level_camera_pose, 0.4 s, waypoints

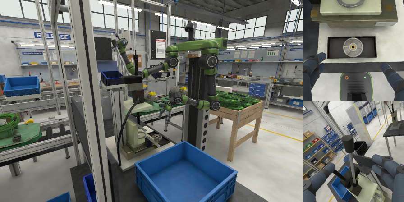R -254 -122 1183, -7 29 -95, -89 41 19, 74, tips 0 -46 146, 12 45 147, -12 45 147. L 96 494 1163, -37 90 -23, -48 3 88, 110, tips 0 64 145, 12 -62 147, -12 -63 147. Camera 1564, 0 27 96, 100 1 0
R436470546493529405411541519074t500500500i500500500m500500500 L524624541463590477452503588110t500500500i500500500m500500500

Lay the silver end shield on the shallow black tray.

done
